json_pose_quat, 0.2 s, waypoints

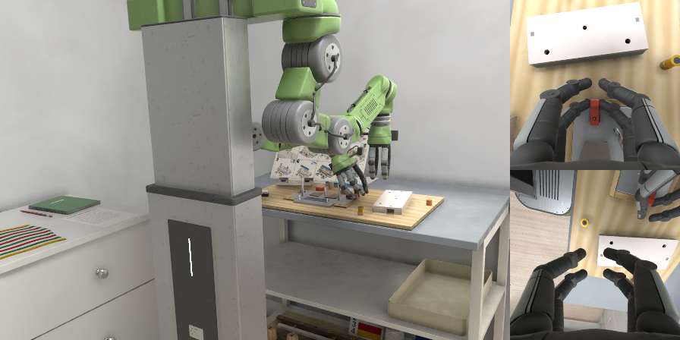R 442 -226 144, 0 0 -100, 97 25 0, 25, tips 18 -20 147, 18 20 146, -18 20 146, -18 -20 146. L 536 -117 47, 4 -50 -86, -100 -1 -3, 9, tips 18 12 146, 18 -13 146, -18 -13 146, -18 13 146. Base. Camera -973 -782 485, 79 58 -21, 58 -81 -5
{"right": {"position": [0.442, -0.226, 0.144], "rotation": [0.001, -0.614, -0.790, 0.001], "gripper": 0.025, "thumb": [0.018, -0.020, 0.147], "index": [0.018, 0.020, 0.146], "middle": [-0.018, 0.020, 0.146], "ring": [-0.018, -0.020, 0.146]}, "left": {"position": [0.536, -0.117, 0.047], "rotation": [0.172, 0.684, -0.681, 0.198], "gripper": 0.009, "thumb": [0.018, 0.012, 0.146], "index": [0.018, -0.013, 0.146], "middle": [-0.018, -0.013, 0.146], "ring": [-0.018, 0.013, 0.146]}, "base": [0.000, 0.000, 0.000]}

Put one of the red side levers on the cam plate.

{"right": {"index": [0.018, 0.021, 0.146], "middle": [-0.018, 0.021, 0.146], "ring": [-0.018, -0.021, 0.146]}, "left": {"position": [0.535, -0.117, 0.045], "rotation": [0.172, 0.683, -0.681, 0.198], "gripper": 0.017, "thumb": [0.018, 0.018, 0.146], "index": [0.018, -0.018, 0.146], "middle": [-0.018, -0.008, 0.143], "ring": [-0.018, 0.008, 0.142]}}
